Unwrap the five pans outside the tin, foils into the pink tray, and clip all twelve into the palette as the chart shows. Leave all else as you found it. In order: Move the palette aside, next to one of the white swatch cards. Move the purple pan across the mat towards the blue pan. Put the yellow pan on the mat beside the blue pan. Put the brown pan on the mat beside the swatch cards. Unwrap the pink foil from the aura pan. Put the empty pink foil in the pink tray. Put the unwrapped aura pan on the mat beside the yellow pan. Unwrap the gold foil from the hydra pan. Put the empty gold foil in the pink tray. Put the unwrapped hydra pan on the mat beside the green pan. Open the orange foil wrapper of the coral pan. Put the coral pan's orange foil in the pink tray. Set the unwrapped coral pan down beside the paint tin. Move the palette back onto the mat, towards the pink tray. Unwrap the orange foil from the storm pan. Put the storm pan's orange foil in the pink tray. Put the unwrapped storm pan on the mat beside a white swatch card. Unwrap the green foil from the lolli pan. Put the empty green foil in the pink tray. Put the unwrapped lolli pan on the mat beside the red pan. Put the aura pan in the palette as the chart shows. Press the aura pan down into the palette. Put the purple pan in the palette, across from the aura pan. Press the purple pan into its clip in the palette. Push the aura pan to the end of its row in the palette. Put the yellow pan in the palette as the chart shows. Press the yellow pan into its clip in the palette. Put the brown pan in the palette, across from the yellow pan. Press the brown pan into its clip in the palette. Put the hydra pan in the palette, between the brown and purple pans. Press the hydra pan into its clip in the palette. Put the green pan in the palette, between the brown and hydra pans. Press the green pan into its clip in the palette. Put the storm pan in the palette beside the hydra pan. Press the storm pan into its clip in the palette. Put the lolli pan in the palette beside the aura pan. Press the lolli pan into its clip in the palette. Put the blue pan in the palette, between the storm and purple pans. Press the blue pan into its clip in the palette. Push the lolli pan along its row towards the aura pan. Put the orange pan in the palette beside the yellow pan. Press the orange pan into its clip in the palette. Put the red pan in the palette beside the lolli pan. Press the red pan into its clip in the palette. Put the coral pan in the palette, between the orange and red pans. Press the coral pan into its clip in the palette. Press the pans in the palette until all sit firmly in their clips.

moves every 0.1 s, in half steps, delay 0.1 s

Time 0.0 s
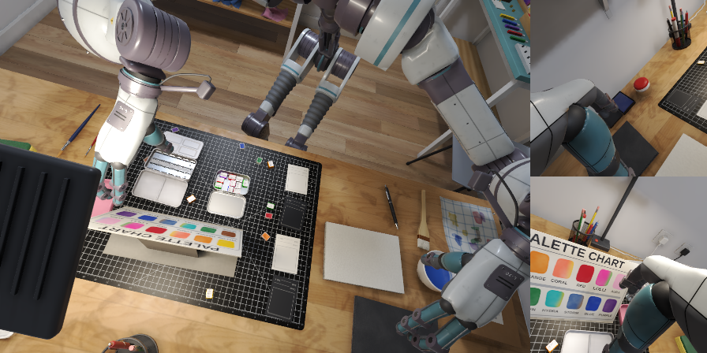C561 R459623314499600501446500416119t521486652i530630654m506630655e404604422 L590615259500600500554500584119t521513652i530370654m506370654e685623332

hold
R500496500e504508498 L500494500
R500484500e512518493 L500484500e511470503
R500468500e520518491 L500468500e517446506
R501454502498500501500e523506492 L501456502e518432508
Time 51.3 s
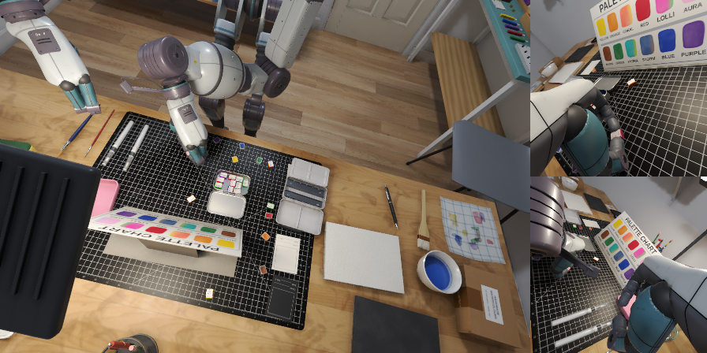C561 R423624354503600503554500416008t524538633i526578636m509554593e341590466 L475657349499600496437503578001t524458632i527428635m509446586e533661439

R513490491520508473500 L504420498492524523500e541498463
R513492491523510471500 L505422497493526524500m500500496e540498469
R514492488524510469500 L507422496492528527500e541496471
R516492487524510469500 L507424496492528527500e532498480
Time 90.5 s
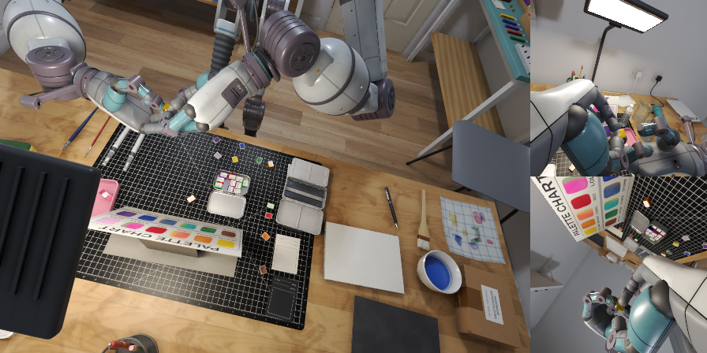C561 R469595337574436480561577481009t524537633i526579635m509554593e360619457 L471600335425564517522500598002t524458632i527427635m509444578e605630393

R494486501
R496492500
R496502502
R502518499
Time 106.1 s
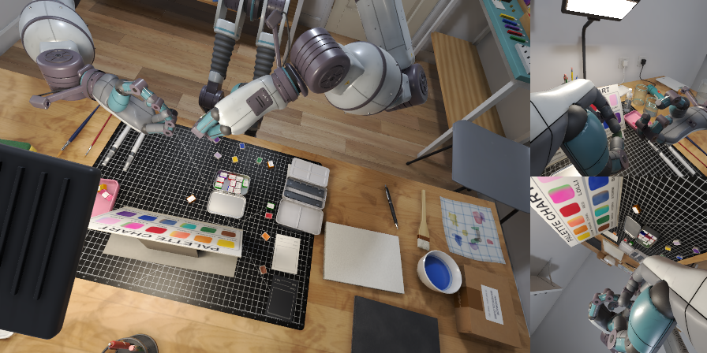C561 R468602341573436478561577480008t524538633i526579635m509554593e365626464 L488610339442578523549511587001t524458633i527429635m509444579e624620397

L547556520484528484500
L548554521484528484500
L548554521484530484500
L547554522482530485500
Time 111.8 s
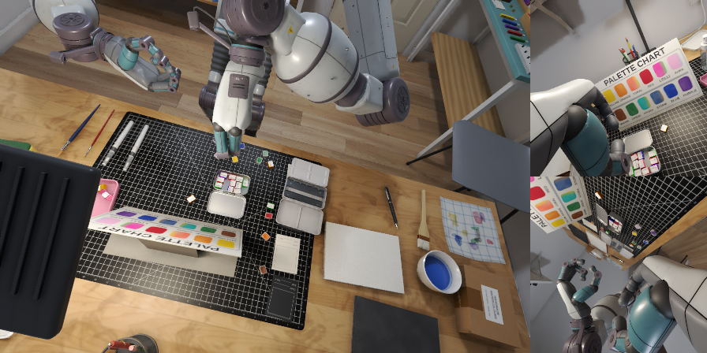C561 R465602372573436478561577480008t524538633i526579635m509554593e356617493 L497617332499600496499504600009t524462633i526421635m509445593e599618376

L469558476499464498500e478452453
L469554473499464498500e490410428
L472556474500462500500e484400426
L472554474501462502500e470410434
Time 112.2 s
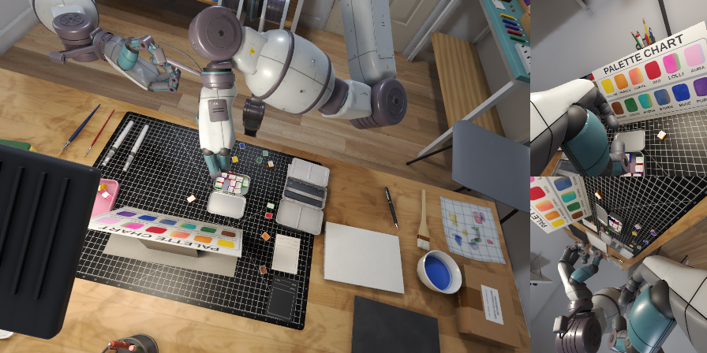C561 R465602372573436478561577480008t524538633i526579635m509554593e356617493 L491629327500600496473504596009t524462633i526421635m509445593e593611368

L470552475501462502500e457426444
L470552475501462502500e447442454
L473546476501464502500e444454465
L477542479500470500500e447470474
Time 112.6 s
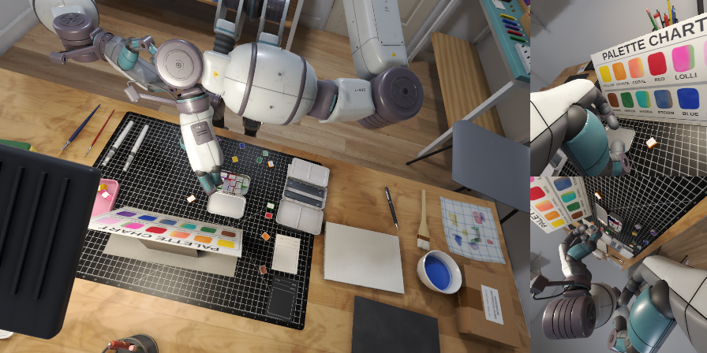C561 R465602372573436478561577480008t524538633i526579635m509554593e356618493 L484640322501600496448504585009t524462633i526421635m509445593e584595356

L480534484500476500500e455482481
L484526488500482500500e466490489
L491514491500488500500e478494494
L496506497e490498499
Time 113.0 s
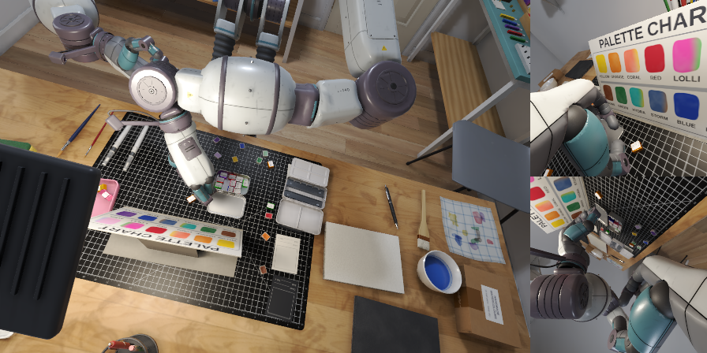C561 R465602372573436478561577480008t524538633i526579635m509554593e355617493 L480648318502600496433504574009t524462633i526421635m509445593e575591352

Le497500499
hold
hold
L496516497501500502500e495490496
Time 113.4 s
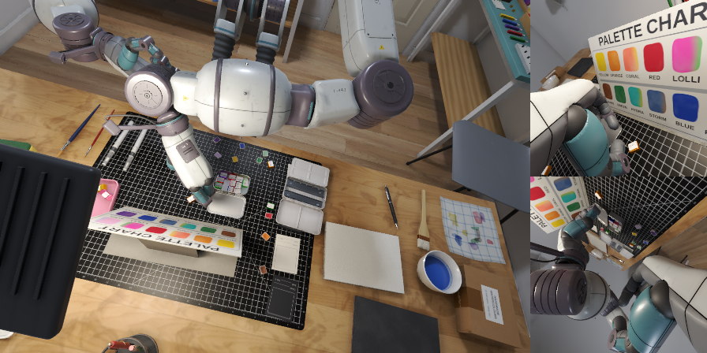C561 R465602372573436478561577480008t524538633i526579635m509554593e355617493 L480649318502600497431504572009t524462633i526421635m509445593e574590351

L494534497e491482491
L494550497e487478489
L494554497e486484492
L496544497e489494497
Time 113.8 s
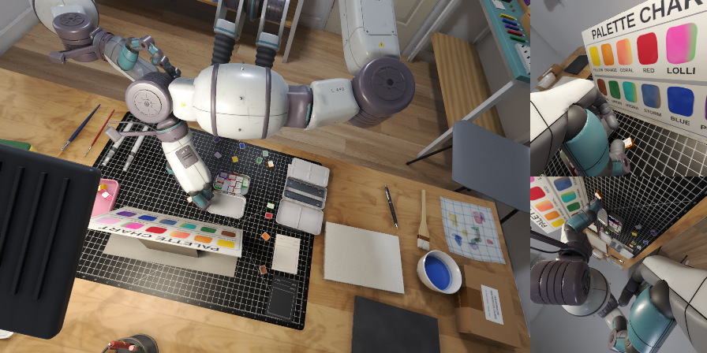C561 R465602372573436478561577480008t524538633i526579635m509554593e355617493 L479655317502600497431503572009t524462633i526421635m509445593e572587350

L500532500e494504501
L501516502
hold
hold
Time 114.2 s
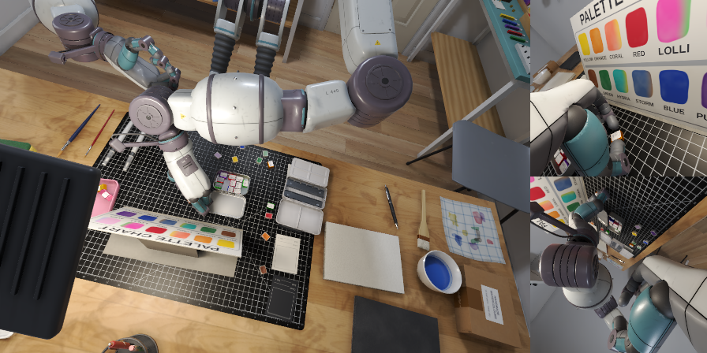C561 R465602372573436478561577480008t524538633i526579635m509554593e355617493 L478662317502600497431503572009t524462633i526421635m509445593e571587350

L500500500
Lt500499500i500501500
Lt500496500i500505500
hold
Lt500496500i500505500
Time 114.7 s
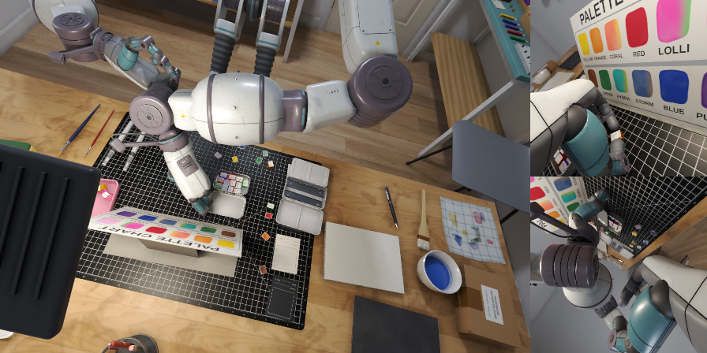C561 R465602372573436478561577480008t524538633i526579635m509554593e355617493 L478662317501600497431503573005t524460633i526424635m509445593e571587350

Lt500497500i500505500
Lt500501500i500501500
Lt501498498i501504498m500501497
Lt501494496i501507496m500501496
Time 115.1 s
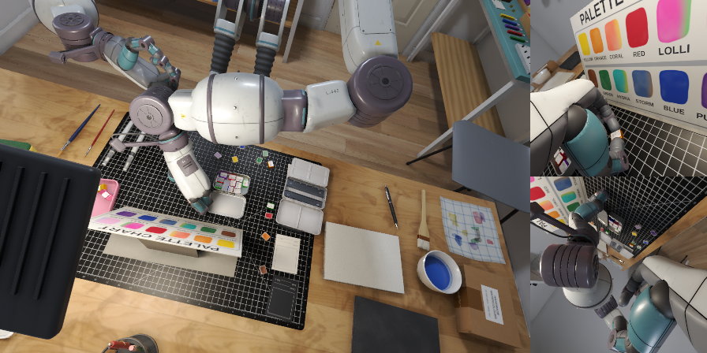C561 R465602372573436478561577480008t524538633i526579635m509554593e355617493 L478662317501600497431503573003t524459633i527427636m509445593e571587350

L500498500t501492496i501507496
L500482500498504501500t501491497i502509496m500500496
L500462500496508505500m500500496
L501442502494512510500m500500496
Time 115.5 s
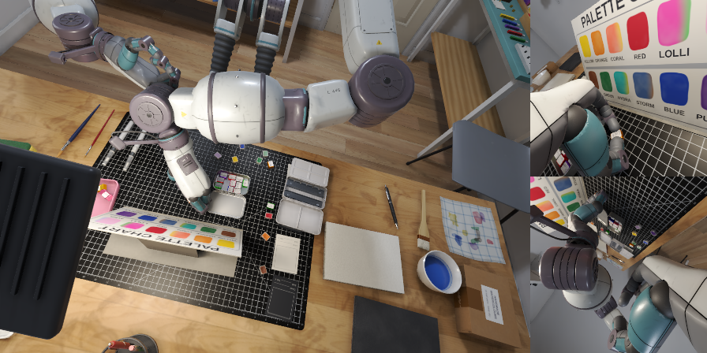C561 R465602372573436478561577480008t524538633i526579635m509554593e355617493 L478660317501600496433503574001t524458632i527428635m509446588e572587350

R501500497 L505432504492516514500m500500496e551464497
R502500483 L505424504490522519500e564458499
R504500466 L503426505492526523500m500500496e575460507
R506500444 L505428504493528524500e580466513
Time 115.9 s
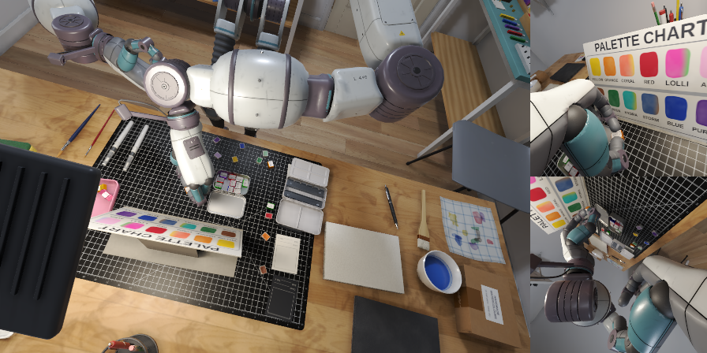C561 R465602370573436478561577480008t524538633i526579635m509554593e356618492 L478646318489599491442501582000t524458633i528428636m509446583e581580349

R507500430 L504428503491528525500m500500497e580468517
R507502418 L505430504491528525500m500499498e581472522
R509498413 L504428503491528525500e578474525
R507500418 L504428503491530525500e580474529
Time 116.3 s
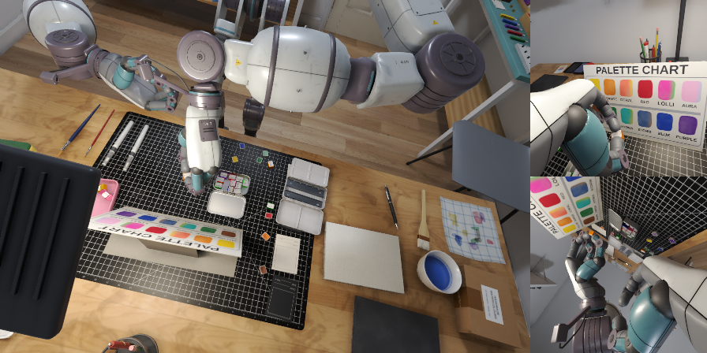C561 R467602355574436478561577480008t524538633i526579635m509554593e359623479 L478630318470595489460498592001t524458633i528428636m509445580e597573352

R507500430 L505430504493530524500e579476532
R504500450 L505428504491528525500e577476535
R504498466500502500500 L503430505491528525500e573480537
R502500483 L501438511492528527500e568486540
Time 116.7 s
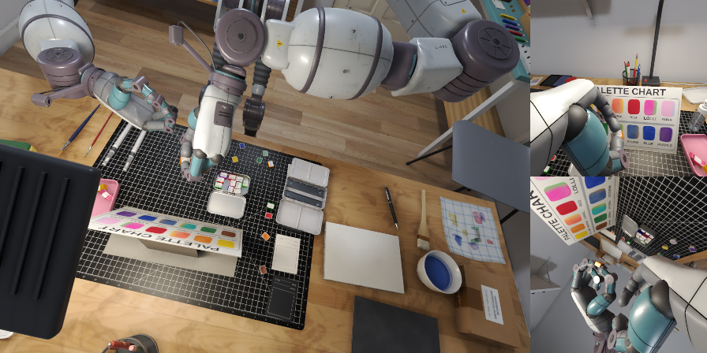C561 R468602342574436478561577480008t524538633i526579635m509554593e364626466 L478616319453588491479500598001t524458633i528428636m509445579e612568358

L497450520494528526500
L491468537497530527500
L486484549501530527500
L484486550504528528500
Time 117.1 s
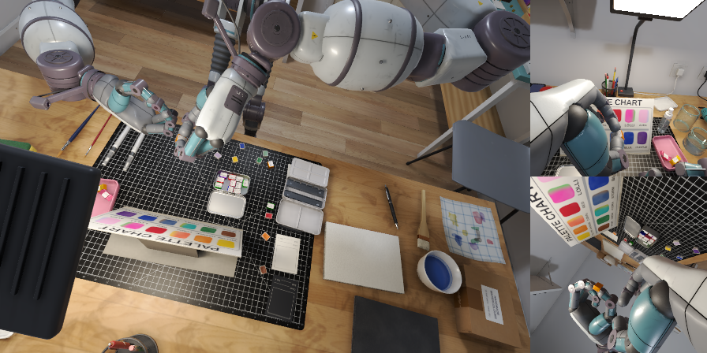C561 R468602341574436478561577480008t524538633i526579635m509554593e365626464 L476606325438578499500501600001t524458633i528428636m509445579e624566366

L486476540503528526500
L489468526504524523500e533486523
L493470516504520520500e523484517
L487486509502512512500
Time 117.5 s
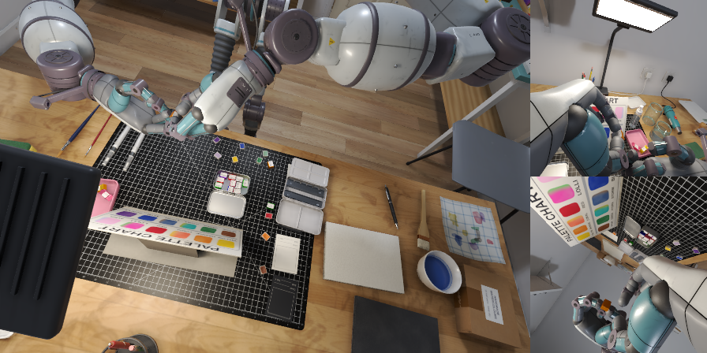C561 R468602341574436478561577480008t524538633i526579635m509554593e365626464 L473600334427567512517501599001t524458633i528428636m509445579e631566371

L482504505501506506500
L486510503
L493506499
hold
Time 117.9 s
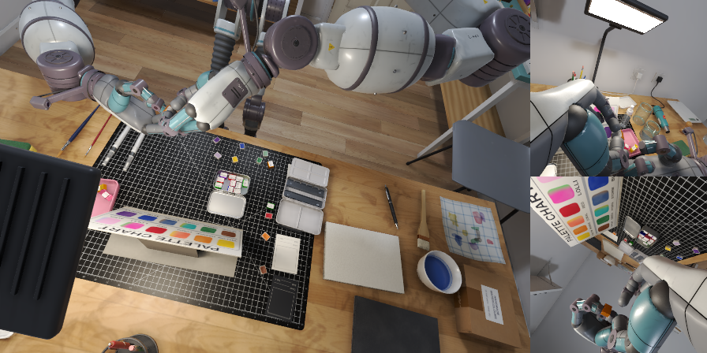C561 R468602341573436478561577480008t524538633i526579635m509554593e365626464 L470600335425564516521501598001t524458633i528428636m509445579e631567372

hold
R503494489500498500500
R505488477
R507484476500496500500
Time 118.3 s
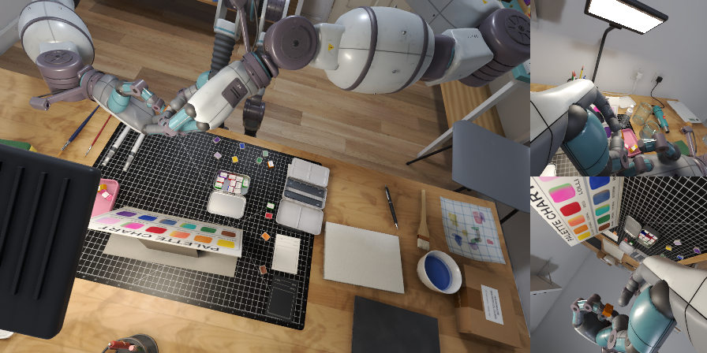C561 R469601339574436478561577480008t524538633i526579635m509554593e365626463 L470600335425564516521501598001t524458633i528428636m509445579e631567372

R509486484
R508492493
hold
R500500500
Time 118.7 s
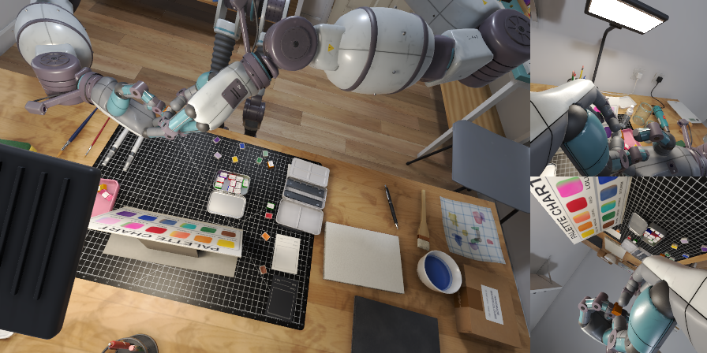C561 R470599336574436480561577481008t524538633i526579635m509554593e366626458 L470600335425564516521501598001t524458633i528428636m509445579e631567372

hold
hold
R502500499
R503498501
R504496500
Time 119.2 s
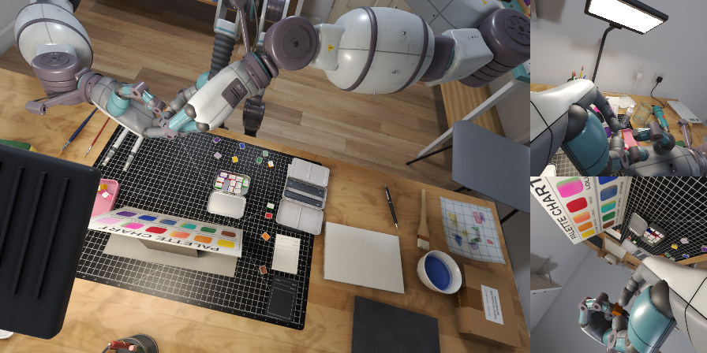C561 R470599336574436479561577481008t524538633i526579635m509554593e366626458 L470600335425564516521501598001t524458633i528428636m509445579e631567372

hold
R504496498
R500500500
hold
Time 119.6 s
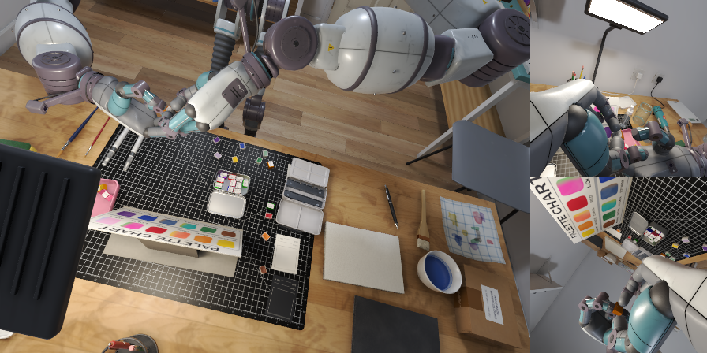C561 R471598336574436479561577481008t524538633i526578635m509554593e366626458 L470600335425564516521501598001t524458633i528428636m509445579e631567372

hold
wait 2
Lt502492497i501510494m500499499
hold
hold
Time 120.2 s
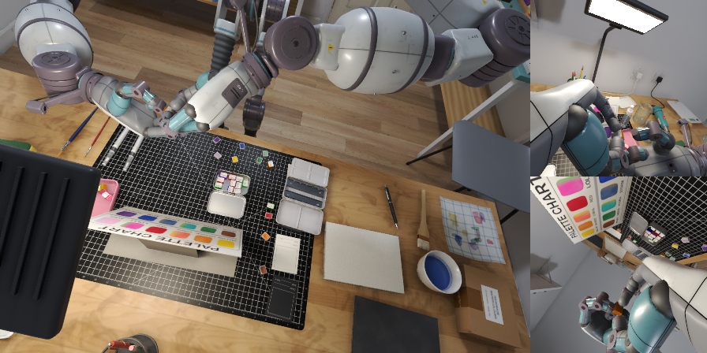C561 R471598336574436479561577481008t524538633i526579635m509554593e366626458 L470600335425564516521501598001t524458633i527428636m509445579e631567372

R500498500
R498494501
R494490501
R490486503
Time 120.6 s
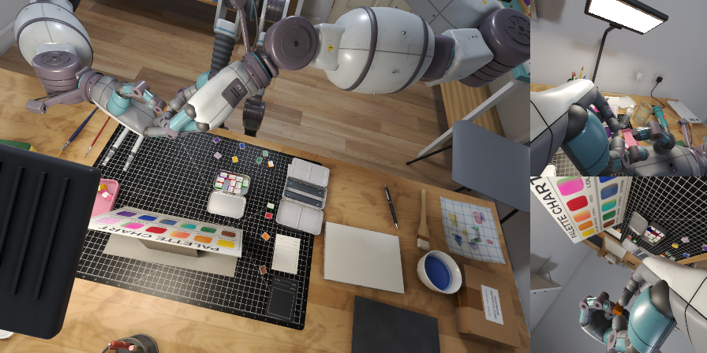C561 R471598336574436479561577481008t524538633i526579635m509554593e366626458 L470600335425564516521501598002t525458633i527428635m509444579e631567372

R489484504
R489484504
R489484504
R492486502
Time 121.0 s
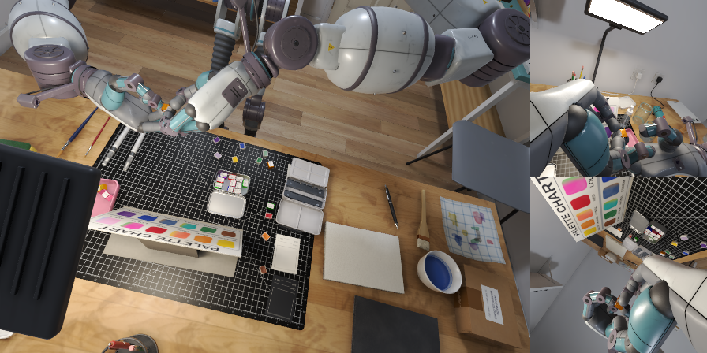C561 R469595337574436479561577481008t524538633i526579635m509554593e364624458 L470600335425564516521501598002t526458633i527428635m509444579e631567372

R494490501
R498502501
R502514499
R513528495
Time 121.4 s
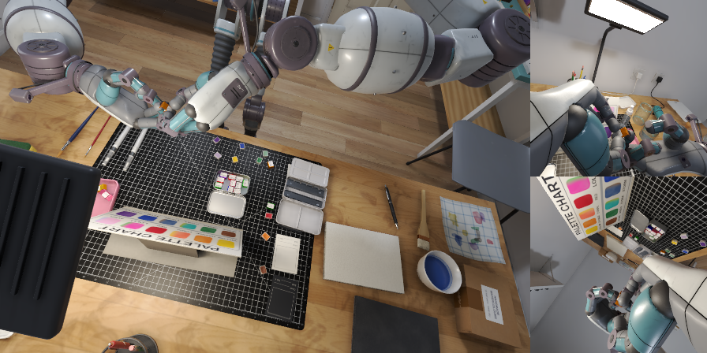C561 R467593338574436479561577481008t524538633i526579635m509554593e363623459 L470600335425564516521501598002t526458633i527428635m509444579e631567372

R523536492
R531540490
R529534491
R518520495
